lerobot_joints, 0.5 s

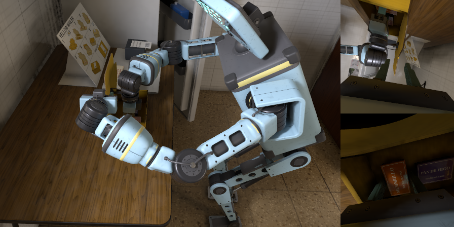R joints 116 -4 -83 61 78 -93 63, 569 69 768, 0 0 -100, 3 -100 0, 61. L joints 107 37 -47 68 125 -78 119, 646 166 975, 4 -94 -35, 100 4 0, 40. Torso joints 278. Base. Camera 447 940 1577, -4 -76 -65, -100 -2 8
{"right_j1.pos": 116.3, "right_j2.pos": -4.4, "right_j3.pos": -82.6, "right_j4.pos": 61.2, "right_j5.pos": 78.4, "right_j6.pos": -92.8, "right_j7.pos": 62.9, "right_grip.pos": 55, "left_j1.pos": 106.5, "left_j2.pos": 37.2, "left_j3.pos": -47.1, "left_j4.pos": 68.3, "left_j5.pos": 125.0, "left_j6.pos": -78.2, "left_j7.pos": 119.0, "left_grip.pos": 36, "t1.pos": 278.0, "forward.pos": 0.0, "left.pos": 0.0, "turn_left.pos": 0.0}

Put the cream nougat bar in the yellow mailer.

{"right_j1.pos": 119.9, "right_j2.pos": -4.4, "right_j3.pos": -79.5, "right_j4.pos": 62.0, "right_j5.pos": 80.3, "right_j6.pos": -97.1, "right_j7.pos": 63.4, "right_grip.pos": 62, "left_j1.pos": 106.5, "left_j2.pos": 37.2, "left_j3.pos": -47.1, "left_j4.pos": 68.3, "left_j5.pos": 125.0, "left_j6.pos": -78.2, "left_j7.pos": 119.1, "left_grip.pos": 36, "t1.pos": 278.0, "forward.pos": -0.1, "left.pos": 0.2, "turn_left.pos": 0.0}
